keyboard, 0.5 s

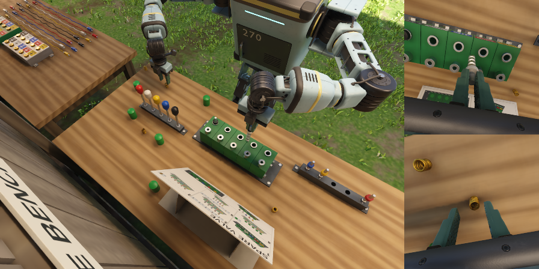R -228 852 871, 1 100 1, 80 0 -60, 40. L 160 683 446, 0 100 0, 80 0 -60, 10. Base. Camera 904, -3 85 52, 100 3 0

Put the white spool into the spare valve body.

R> s1 L> a67 f10 w64 x10
